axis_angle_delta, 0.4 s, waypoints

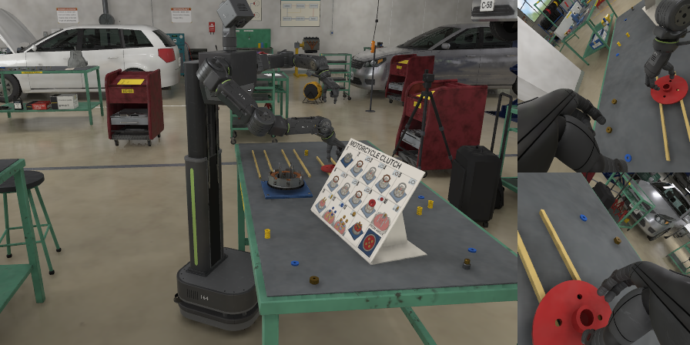R 549 80 908, 0 0 -100, 56 83 0, 44, tips 12 11 104, 20 67 105, 5 68 105, -8 34 55, -18 33 50. L 452 302 1138, 0 0 -100, -91 42 0, 34, tips 13 -8 105, 13 -71 105, 5 -37 62, -8 -34 56, -18 -33 50. Base. Camera 1082 -1905 1504, -40 86 -31, 91 42 0

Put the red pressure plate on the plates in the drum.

right position: -0.1 -0.1 -3.2; rotation: 0.60 0.54 -0.58 0.8; gripper: 4.4; thumb: 0.0 0.0 0.0; middle: 0.0 -0.1 0.0; ring: 0.0 0.0 -0.1; little: 0.0 0.0 0.0
left position: 0.0 0.0 0.0; thumb: 0.0 0.0 0.0; middle: 0.0 0.0 0.0; ring: 0.0 -0.1 0.0; little: 0.0 0.0 0.0
base: 0.0 0.0 0.0
